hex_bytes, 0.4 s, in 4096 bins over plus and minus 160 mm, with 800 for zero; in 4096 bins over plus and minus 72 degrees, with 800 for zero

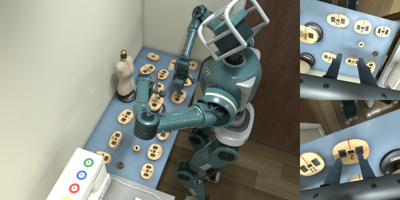R 184 1488 1282, 1 100 0, -45 1 -89, 38. L -23 1284 978, 0 100 0, -36 0 -93, 38. Base. Camera 1567, 0 78 63, 100 0 0

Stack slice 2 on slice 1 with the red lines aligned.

7E781090E7F97F2817A89800800800800800800A87800800800
